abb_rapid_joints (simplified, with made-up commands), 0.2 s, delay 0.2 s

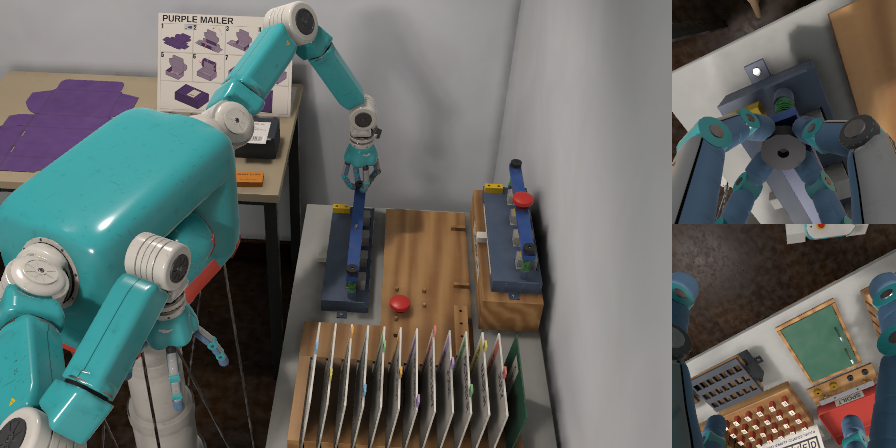R joints 68 63 -26 136 -64 116 -127, 282 -248 401, 0 0 -100, 79 62 0, 126, tips 0 -73 123, 72 0 123, 0 72 123, -72 0 123. L joints 43 114 -104 97 120 -32 -164, 159 681 111, 0 1 -100, 72 69 0, 22, tips 0 17 122, 17 0 123, 0 -18 122, -18 0 123. Torso joints 553. Base. Camera 896 -935 1388, -35 70 -62, 89 45 1
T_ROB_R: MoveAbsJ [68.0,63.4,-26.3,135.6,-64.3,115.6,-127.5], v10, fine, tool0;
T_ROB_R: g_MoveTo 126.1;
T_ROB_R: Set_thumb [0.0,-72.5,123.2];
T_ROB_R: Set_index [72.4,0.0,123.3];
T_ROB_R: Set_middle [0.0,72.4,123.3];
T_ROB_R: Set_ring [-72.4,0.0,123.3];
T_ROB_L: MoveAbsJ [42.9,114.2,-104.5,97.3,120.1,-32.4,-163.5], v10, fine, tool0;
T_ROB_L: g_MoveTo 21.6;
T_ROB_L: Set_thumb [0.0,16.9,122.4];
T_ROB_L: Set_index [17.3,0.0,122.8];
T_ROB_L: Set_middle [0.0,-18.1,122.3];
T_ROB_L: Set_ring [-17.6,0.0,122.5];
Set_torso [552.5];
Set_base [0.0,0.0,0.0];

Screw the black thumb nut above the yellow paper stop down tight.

T_ROB_L: MoveAbsJ [42.9,114.1,-104.5,97.2,120.1,-32.4,-165.9], v10, fine, tool0;
T_ROB_L: g_MoveTo 29.3;
T_ROB_L: Set_thumb [0.0,21.1,122.6];
T_ROB_L: Set_index [20.3,0.0,123.0];
T_ROB_L: Set_middle [0.0,-21.2,122.5];
T_ROB_L: Set_ring [-21.8,0.0,122.8];
Set_base [-0.1,0.0,0.0];
